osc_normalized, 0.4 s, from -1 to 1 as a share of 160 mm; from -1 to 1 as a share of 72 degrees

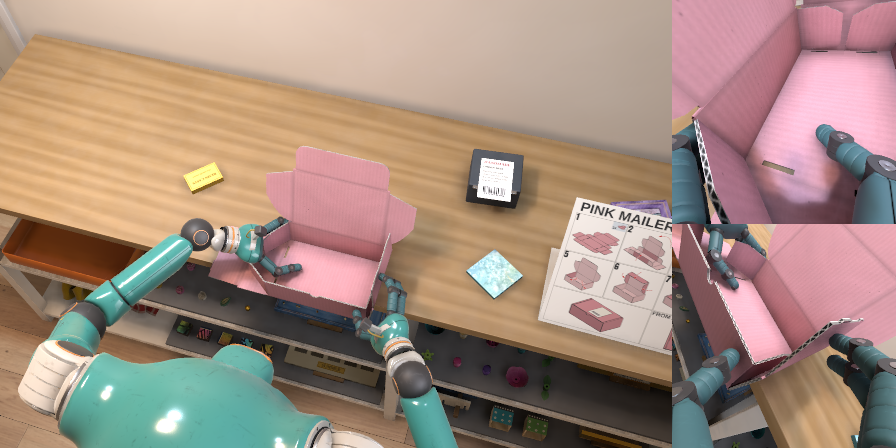R 438 -164 91, 77 54 -34, 60 -45 65, 86, tips 0 -53 146, 12 51 146, -12 50 147. L 540 47 23, 35 -80 -49, -94 -29 -19, 74, tips 0 40 145, 12 -52 146, -12 -50 146. Base. Camera -222 -340 1459, 50 19 -84, 29 -96 -4

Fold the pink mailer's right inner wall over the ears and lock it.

[0.061, 0.110, 0.014, -0.175, 0.029, 0.238, -0.35, 0.000, 0.000, 0.000, 0.000, 0.000, 0.000, 0.000, 0.000, 0.000, 0.000, 0.000, 0.000, 0.000, 0.000, 0.000, -0.28, 0.000, 0.000, 0.000, 0.000, 0.000, 0.000, 0.000, 0.000, 0.000, 0.000, 0.000, 0.000]
